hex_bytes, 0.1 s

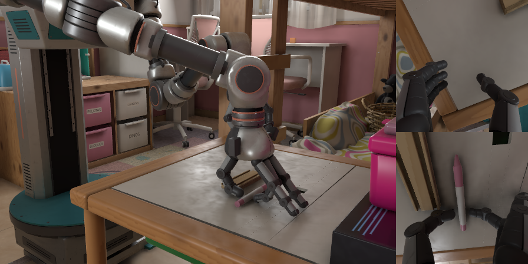R 98 301 675, 3 100 -3, 79 -5 -62, 23, tips 0 -21 129, 23 100 132, 0 19 131, -23 102 130. L 143 241 991, 19 95 -25, -92 9 -38, 57, tips 0 38 145, 23 -36 147, 0 -36 147, -23 -36 147. Camera 422, 0 24 97, 100 0 0

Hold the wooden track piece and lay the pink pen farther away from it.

800800800800800800E4D8008008008008008008008008008008008008008008008008008008AE800800800800800800800800800800800800
